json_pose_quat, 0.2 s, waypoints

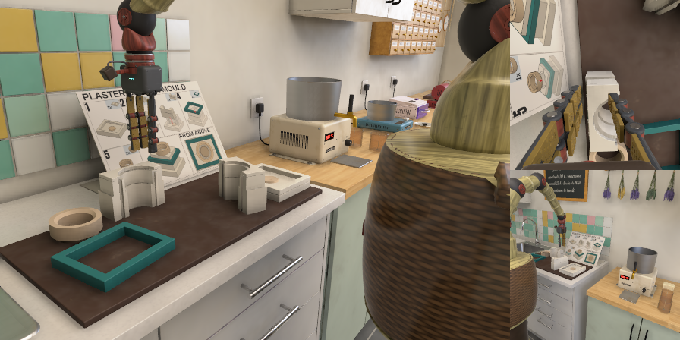R 725 70 164, 0 0 -100, -99 16 0, 37. Camera 62 736 403, 46 -83 -32, -87 -49 2
{"arm": {"position": [0.725, 0.070, 0.164], "rotation": [0.001, 0.649, -0.760, 0.000], "gripper": 0.037}}

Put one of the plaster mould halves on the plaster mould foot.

{"arm": {"position": [0.732, 0.095, 0.159]}}
